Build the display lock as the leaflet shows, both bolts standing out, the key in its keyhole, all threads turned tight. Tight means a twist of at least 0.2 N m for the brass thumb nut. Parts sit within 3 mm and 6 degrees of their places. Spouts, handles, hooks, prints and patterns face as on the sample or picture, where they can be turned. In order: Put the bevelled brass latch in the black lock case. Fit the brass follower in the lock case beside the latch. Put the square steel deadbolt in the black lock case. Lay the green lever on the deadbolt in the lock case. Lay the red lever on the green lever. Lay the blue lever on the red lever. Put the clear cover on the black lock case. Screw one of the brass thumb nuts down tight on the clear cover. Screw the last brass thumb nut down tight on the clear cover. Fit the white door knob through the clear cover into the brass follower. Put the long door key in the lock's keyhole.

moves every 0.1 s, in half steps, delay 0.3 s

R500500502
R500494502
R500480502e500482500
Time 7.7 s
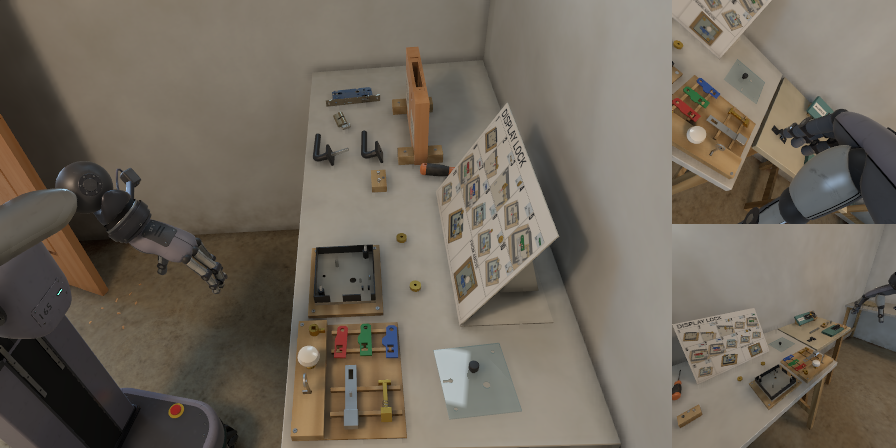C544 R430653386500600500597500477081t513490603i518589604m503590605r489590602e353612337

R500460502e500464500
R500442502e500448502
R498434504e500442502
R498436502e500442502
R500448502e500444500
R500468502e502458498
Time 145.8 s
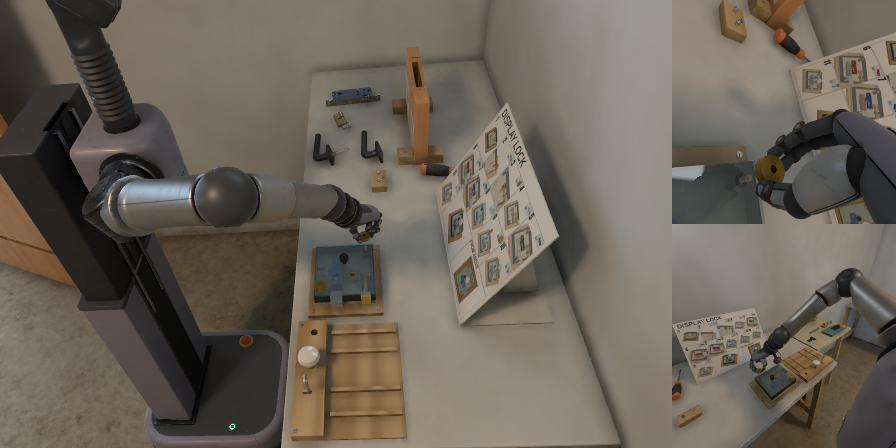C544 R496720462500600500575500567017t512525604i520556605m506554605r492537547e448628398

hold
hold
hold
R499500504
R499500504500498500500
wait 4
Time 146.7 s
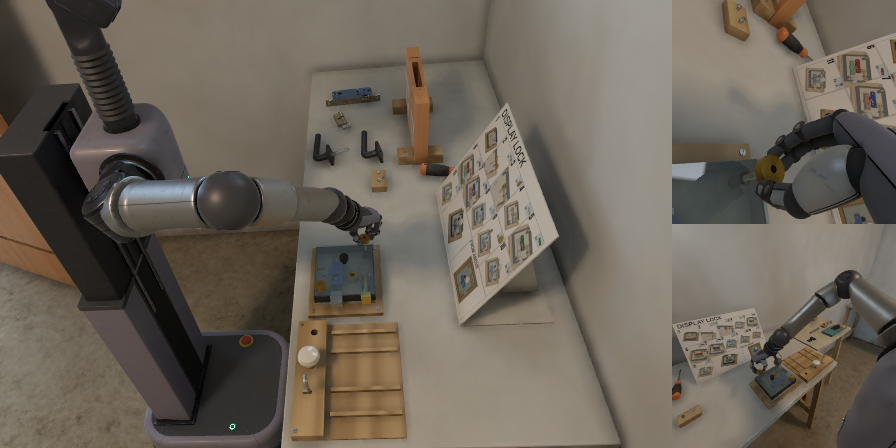C544 R496721462500600500574500567017t512525604i520556605m506554605r492537547e448628399

R500500502
R500504502
R500510502
R498514501
R498518500t504518494m499492497
R498518501
R498516501
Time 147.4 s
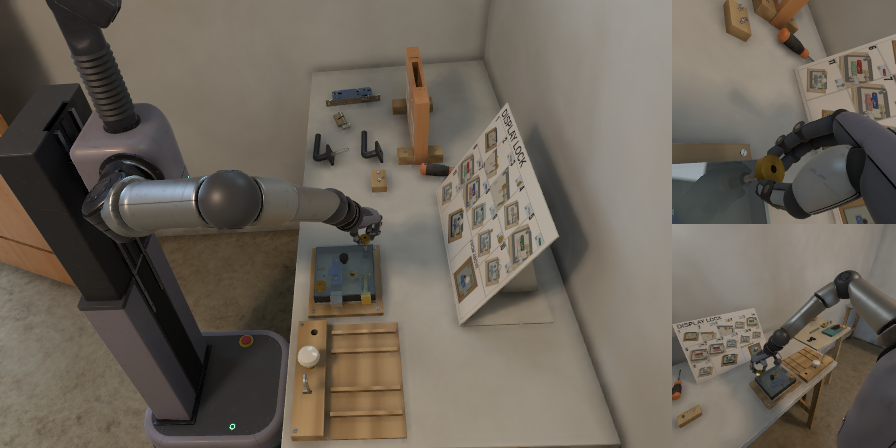C544 R496722462500600500574500567017t512525604i520556605m506554605r492537547e449629399

R500512502
R499510504
R499508504
hold
hold
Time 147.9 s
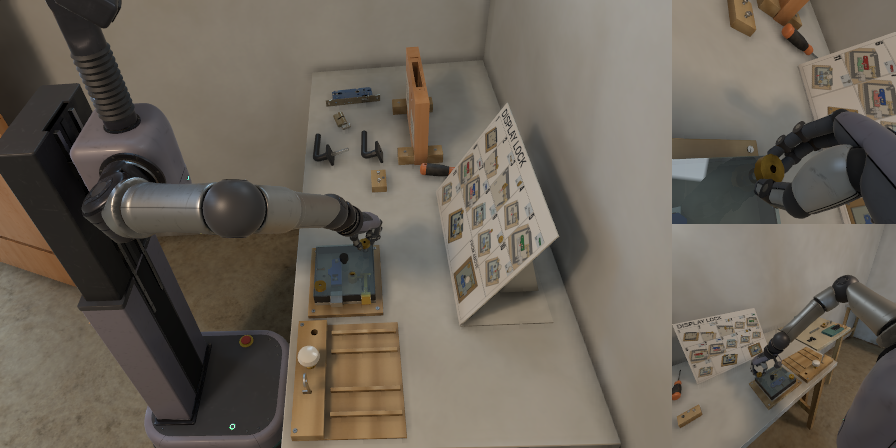C544 R496725462499600500574500567017t513525604i520556605m505553605r492537547e450633398

R497500505t502519493m500494497
R497500505498500500500
hold
hold
hold
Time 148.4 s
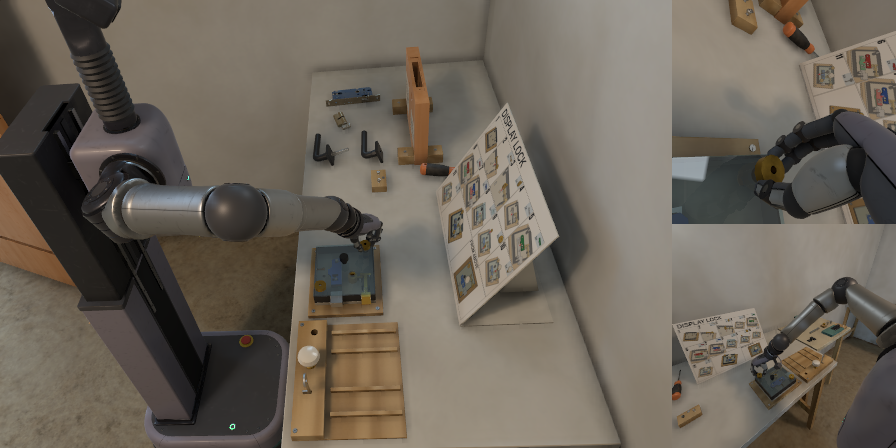C544 R496726462500600500574500567017t513525604i519555605m505553605r492537547e450634398

R497500503500516500500
R497500503500538500500
R497500503500574500500
R497500503500608500500
R499500504500632500500e528550536
R499500504500642498500
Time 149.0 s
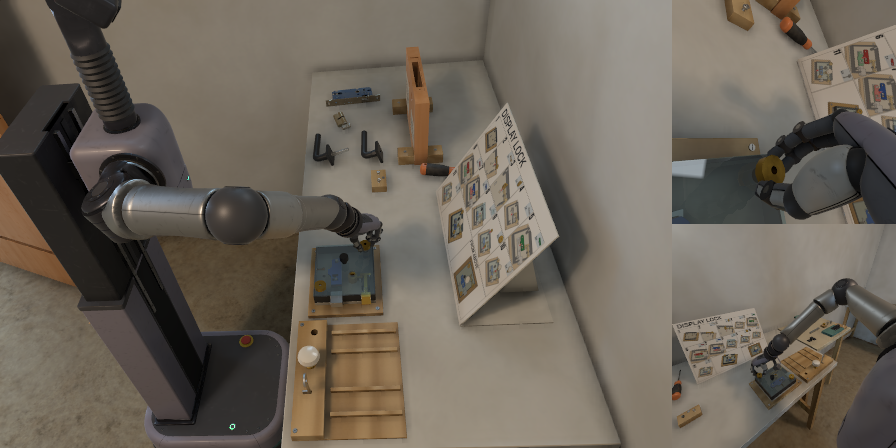C544 R496726462500600500581501559017t511525604i520555605m505553605r492537547e450637396

R499500504500646498500
R500498502499646498500
R500498502498648500500
R500500502498648500500e525548593
R500500502498648500500t506520493m500494498
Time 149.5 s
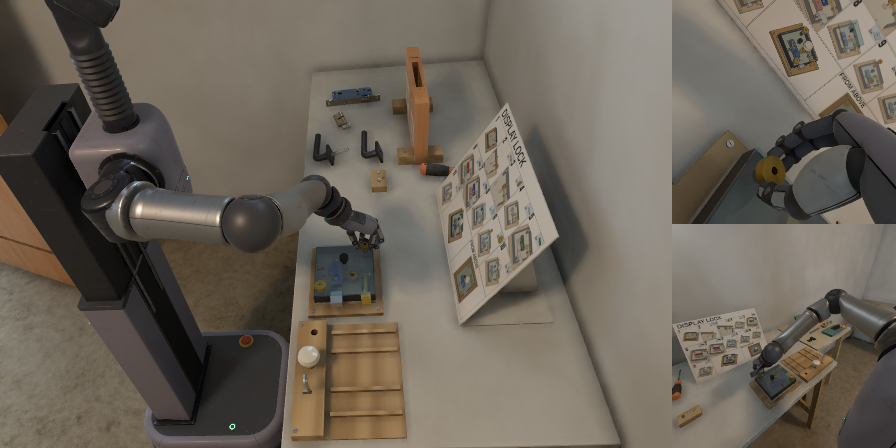C544 R496726463499600501597501476017t510525604i520554605m505553604r492537547e456645407

R500500502498646500500
R498500501498646501500e508530586
R498500501500646502500e504514583
R500498502500648500500
R500498502498648500500e495526561
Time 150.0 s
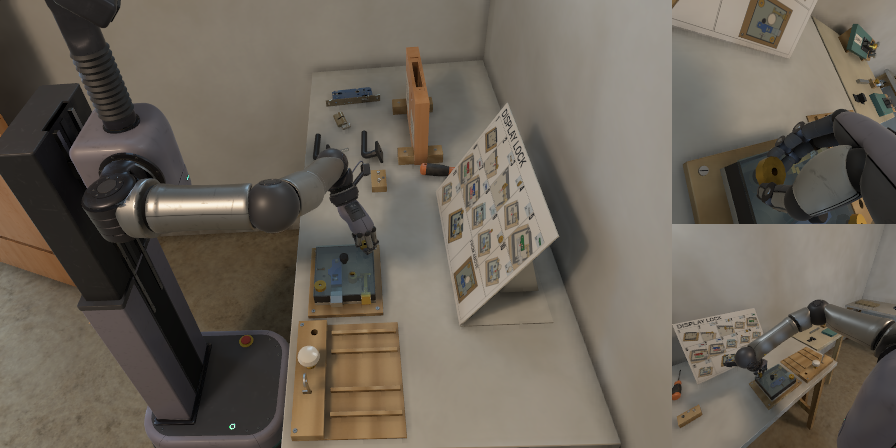C544 R496726463500600501533501406017t510524604i520554605m505553605r492537547e460654423

R500498500498648500500
R500498500500646500500
R500498500500646500500
R498498500500646500500t507520493
R498498500500648502500
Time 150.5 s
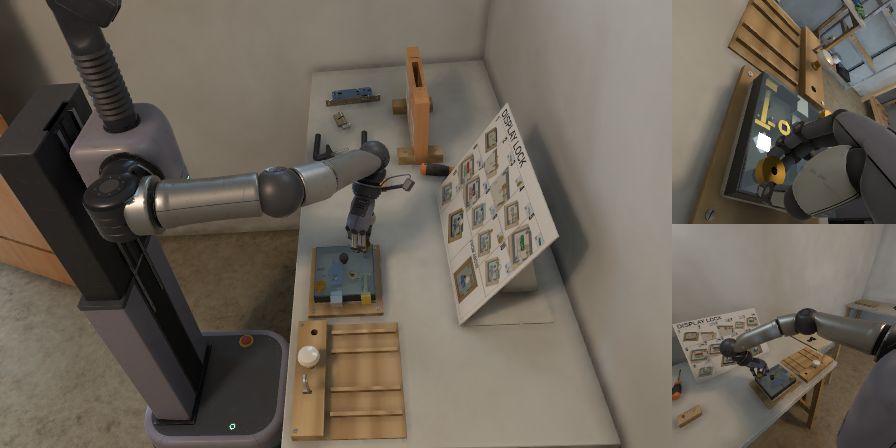C544 R496726463500600501439500421017t511525604i520554605m505554605r492537547e459659435

R499500498500646502500
R499498498500646502500
R499498498500646500500
R499498498500648500500
R499498498502648500500
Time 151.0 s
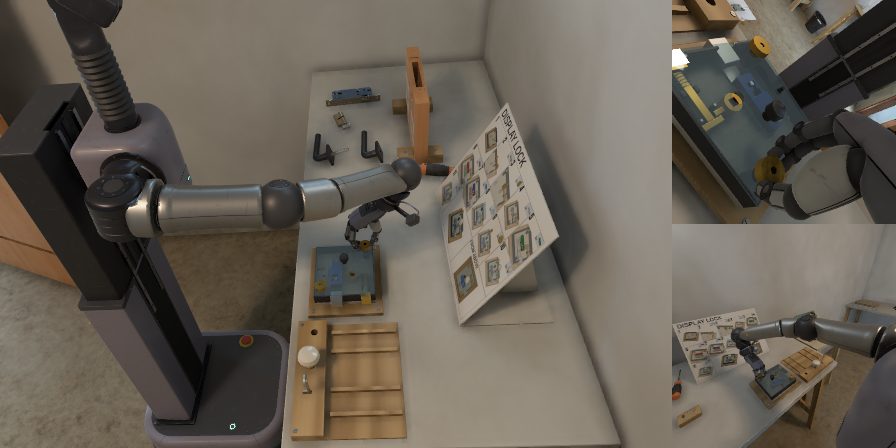C544 R496726463501600500400501507017t512524604i520555605m505553605r492537547e459663426

R496498499502648500500
R496498499502646500500
R496498499502644500500
R496498501502638500500
R496498501504602499500e476438457
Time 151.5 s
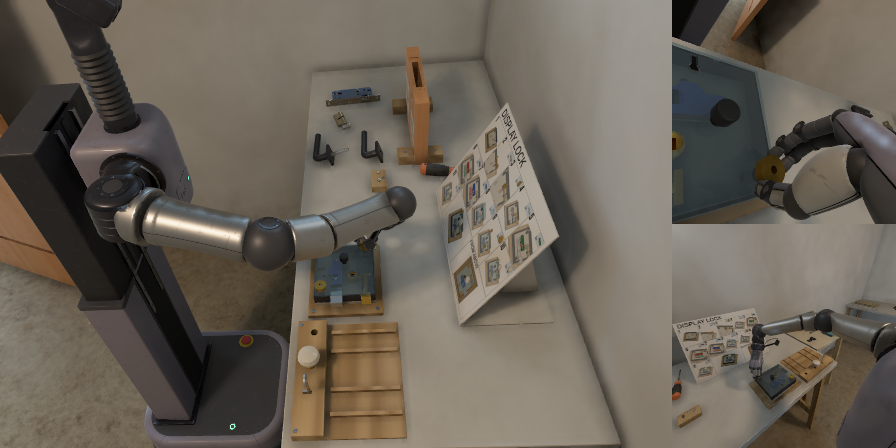C544 R497726463501600498451502587017t513525604i520555605m505553605r492537547e454660399

R493498502504560499500
R495498503
R495498503502508500500t503519493
hold
hold
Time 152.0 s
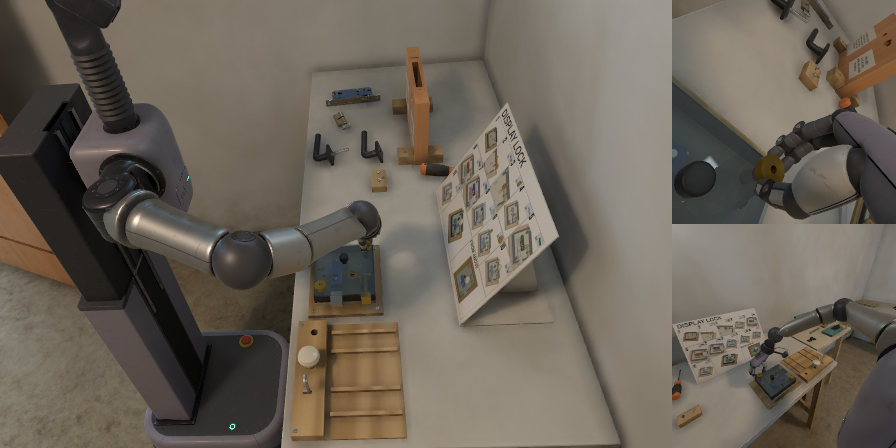C544 R497726463500600499522501598017t513525604i520555605m505553605r492537547e449651390

Rt502511497i499493498m500497499
Rt501501500i500499500m500499500
R495498503498496500500t500499500i500501500m500501500
Rt501498500i500503500m500503500
R497498503500492500500t501497500i500504500m500504500
R497498503500488500500t501495500i500505500m500505500r500499502
R500498502500476500500i500502500m500505500r500499504
